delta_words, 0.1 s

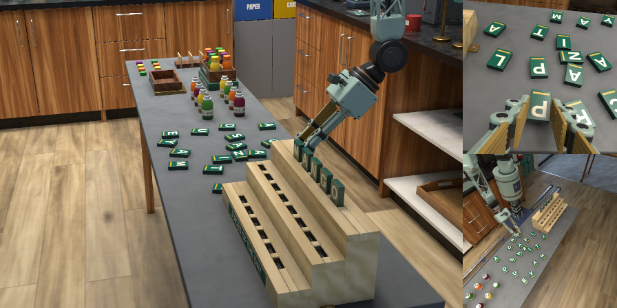R 177 601 1451, -67 74 -8, -12 -1 99, 35. Camera 642, -1 39 92, 100 2 0

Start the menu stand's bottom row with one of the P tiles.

R left 11 up 34 near 9 tipaway 2 ccw 1 tipright 2 close 9
